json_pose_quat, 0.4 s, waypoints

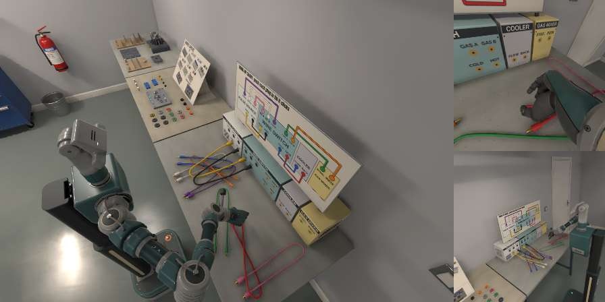R 552 -234 949, 40 36 -84, 69 -72 2, 19, tips 15 23 124, 15 69 125, 7 43 74, -10 40 66, -21 39 60. Base. Camera 259 -613 1979, 31 57 -76, 88 -47 1
{"arm": {"position": [0.552, -0.234, 0.949], "rotation": [0.094, -0.890, -0.359, -0.264], "gripper": 0.019, "thumb": [0.015, 0.023, 0.124], "index": [0.015, 0.069, 0.125], "middle": [0.007, 0.043, 0.074], "ring": [-0.010, 0.040, 0.066], "little": [-0.021, 0.039, 0.060]}, "base": [0.000, 0.000, 0.000]}

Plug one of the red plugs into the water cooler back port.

{"arm": {"position": [0.556, -0.254, 0.914], "rotation": [0.128, -0.825, -0.490, -0.252], "gripper": 0.018, "thumb": [0.014, 0.024, 0.125], "index": [0.014, 0.069, 0.125], "middle": [0.006, 0.044, 0.074], "ring": [-0.009, 0.040, 0.066], "little": [-0.022, 0.039, 0.060]}}
